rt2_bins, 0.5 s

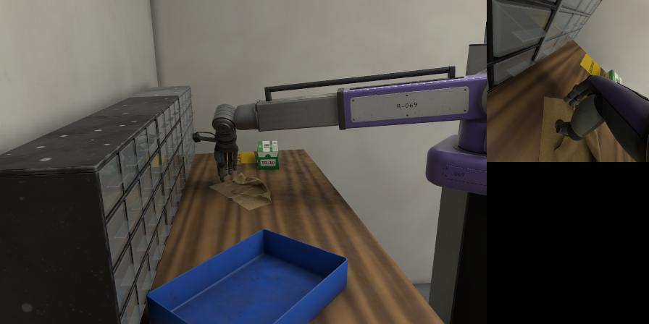R 291 -687 47, 0 0 -100, -67 -74 0, 39, tips 15 20 122, 21 74 123, 4 75 123, -12 73 120, -28 76 108. Camera 1093 163 423, -70 -66 -28, -68 73 -3

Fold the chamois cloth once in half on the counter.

0 129 150 133 125 130 197 161 128 130 128 128 127 128 128 128 128 128 128 128 128 127 128
